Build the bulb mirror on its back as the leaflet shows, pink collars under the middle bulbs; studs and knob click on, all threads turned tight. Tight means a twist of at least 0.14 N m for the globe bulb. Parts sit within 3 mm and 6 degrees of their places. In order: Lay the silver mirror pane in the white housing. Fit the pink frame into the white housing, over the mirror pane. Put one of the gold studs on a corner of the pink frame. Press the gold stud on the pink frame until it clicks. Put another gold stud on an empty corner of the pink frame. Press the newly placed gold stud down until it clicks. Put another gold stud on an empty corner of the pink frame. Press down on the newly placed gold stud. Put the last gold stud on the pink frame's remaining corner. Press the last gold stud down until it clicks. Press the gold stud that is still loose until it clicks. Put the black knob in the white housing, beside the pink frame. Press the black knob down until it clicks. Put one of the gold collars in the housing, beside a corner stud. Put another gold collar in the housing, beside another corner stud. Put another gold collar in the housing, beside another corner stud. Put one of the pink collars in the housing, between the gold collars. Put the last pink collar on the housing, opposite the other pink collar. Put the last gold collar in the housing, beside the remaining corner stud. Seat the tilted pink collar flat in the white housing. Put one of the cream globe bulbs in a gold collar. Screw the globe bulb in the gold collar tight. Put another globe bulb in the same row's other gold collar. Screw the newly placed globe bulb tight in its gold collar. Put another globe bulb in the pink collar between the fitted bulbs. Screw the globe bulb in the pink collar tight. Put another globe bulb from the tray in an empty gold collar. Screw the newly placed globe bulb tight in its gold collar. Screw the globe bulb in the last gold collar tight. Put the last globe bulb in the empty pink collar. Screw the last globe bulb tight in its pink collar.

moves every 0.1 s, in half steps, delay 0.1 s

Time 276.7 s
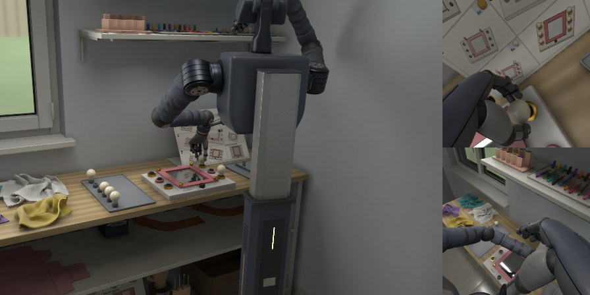C517 R525516703474587458415500553096t515488623i521606624m504606625r487607622l472604602e601535744 L484672765513597479549476416042t515482624i524425625m507425625r490459566l479461559e445605689

L499502494499388502500
L500502496500410500500t500499500i500504500m500504500e554504519
L499500497500448500500t501492499m500503499r500500499l500500499
L500500500497506501500t502480495i499507498m499508497r500500497l500500498
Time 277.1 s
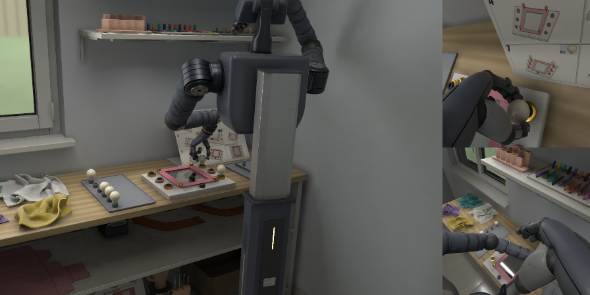C517 R525516703474587458415500553096t515488623i521606624m504606625r487607622l472604602e601535744 L484672765524597497596476485035t515479625i523430625m507429626r490459566l479461559e458608693

L501500503497568501500t503470490i499512496m499513494l501500497
L499500502500602500500t502474492i499511497m499512495r500500497e438490483
L499500502500612500500t501475492i499512497m500514495r500500497l501499497
L500500504500612500500t500476493i499511497m500513496
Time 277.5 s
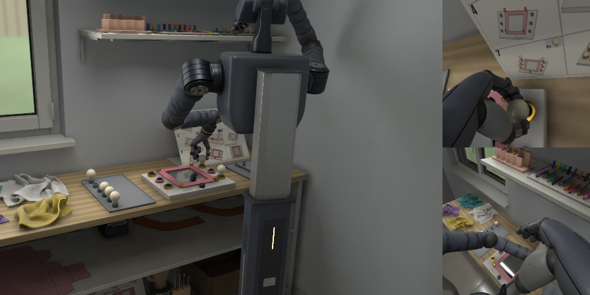C517 R525516703474587458415500553096t515488623i521606624m504606625r487607622l472604602e601535744 L485672765521597488584476452030t516476624i524431625m506430625r490460563l479461557e452607691

L501500503501612498500t499479494i499510498m500511497r500500497l500500498e445478487
L501500503501614498500t499482495i499507498m500509497l500500498
L502500501500614500500t498486497i499505499m500507498r500499497l500500498
L502500501502608501500t498489497i499504499m500505498l500499498e476470504
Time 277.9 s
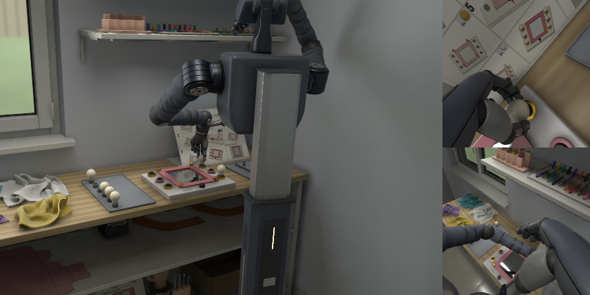C517 R525516703474587458415500553096t515488623i521606624m504606625r487607622l472604602e601535744 L485672765508597476530475408030t516476624i524432625m506431625r490460560l479460554e441603689

L502500501501600498500t498490498i499503500m500505499r500499498
L500500500501594498500t498490498r500499498l500499499e496476514
L500500500501594498500t497488497i500504499m500506498l500499499
L502500501501594498500t496487497i500506498r500499499
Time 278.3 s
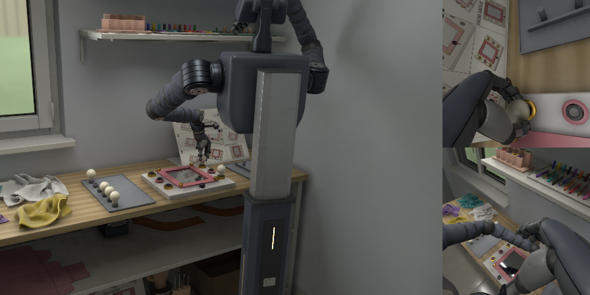C517 R525516703474587458415500553096t515488623i521606624m504606625r487607622l472604602e601535744 L485672765488597478456475414031t517477624i523431625m506431625r490459558l479459552e438597690

L503500499501596498500t495489497m501505498r499499499
L503500499501598498500t494487497m501506498
L503500495498602499500t495483496i499509498m501507498
L503500495500608500500t496480495i499510498m500508497
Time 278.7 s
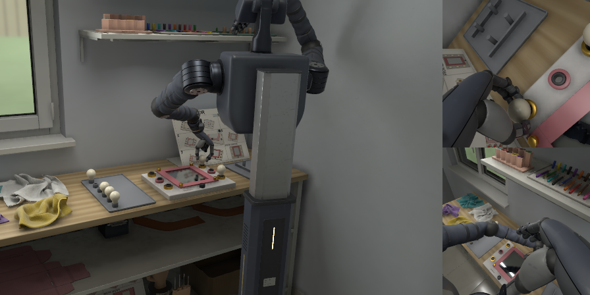C517 R525516703474587458415500553096t515488623i521606624m504606625r487607622l472604602e601535744 L484672765476597493407475472031t517477624i524430625m506432625r490457556l478459551e444596695

L502498497501592498500t498490498i499505499m500504499
L501498498498558499500t499500500i500499500m500500499
L501500498498502499500t499502500i500498500m500498500
L500500500500438500500t499503500i500497500m500497500e454504479
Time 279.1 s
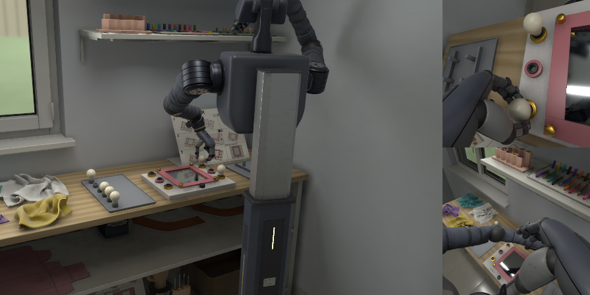C517 R525516703474587458415500553096t515488623i521606624m504606625r487607622l472604602e601535744 L484672765477597508408476532032t518477624i523430625m506431625r489457556l478459551e456594701

L499500502500402500500t499502500i500497500m500496500
L498500503500396500500m500497500
L500500504500408500500t498495500i500504500m500504500r501502510l501502509
L501498503501438498500i500504500m500504500
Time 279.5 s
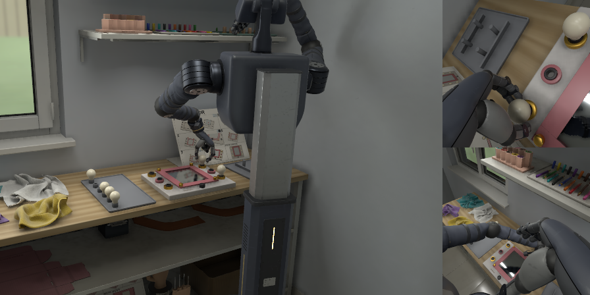C517 R524516703474587458415500553096t515488623i521606624m504606625r487607622l472604602e601535744 L484672765476597493407475474039t517481624i524426625m506427625r489457556l478459551e445596696

L503500499501468498500t499495500i500504500m500504500
L503500499500490500500t501497499i499500500m501500500
L500500500500504500500t503483496i499506499m500506498r500500499l500500498
L500500500500508500500t505470491i499512497m500512496r500500497
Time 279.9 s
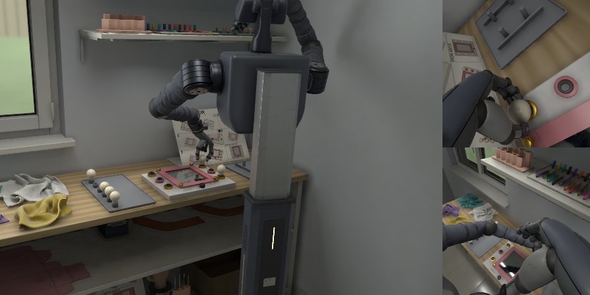C517 R525516703474587458415500553096t515488623i521606624m504606625r487607622l472604602e601535744 L484672765480597487418476447033t513479625i524430625m506431625r490459566l479461560e441596693

L503500499500518500500t505465487i499516495m499515494
L504500498500554500500t505466488i498516495r499500497l501500497
L505500496500588500500t504465487i498517495m499516494r499500497
L504500493500606500500t500466488i498518495m500515494
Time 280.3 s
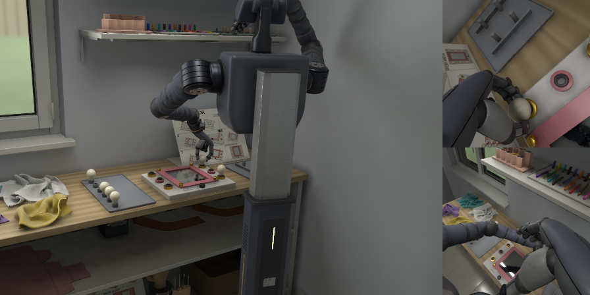C517 R524516703474587458415500553096t515488623i521606624m504606625r487607622l472604602e601535744 L484672765477597492409476465029t518476624i524430625m505433624r490459563l479461557e444596694

L504500490500608500500t494469489m501512495r500500497l500500498e561482542
L502498492498574499500t487473491i499517496m502510496l500500498
L501500494498532499500t481478493i499514497m502509496r500499497l500499498
Lt479482495i499509498m502508497l500499498
